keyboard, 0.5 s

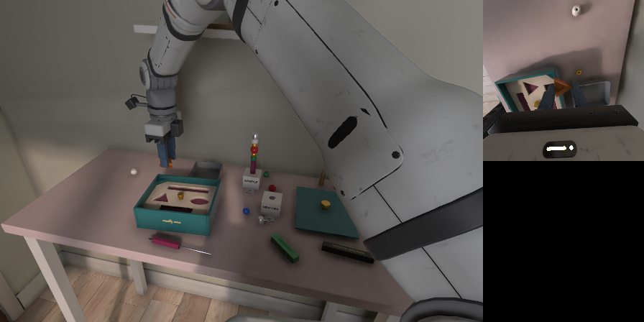R -185 366 632, 0 100 1, 22 -1 98, 32. Base. Camera 468, 2 50 87, 100 -4 0

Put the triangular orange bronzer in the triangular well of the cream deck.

> d1 f6 s76 q5 x3
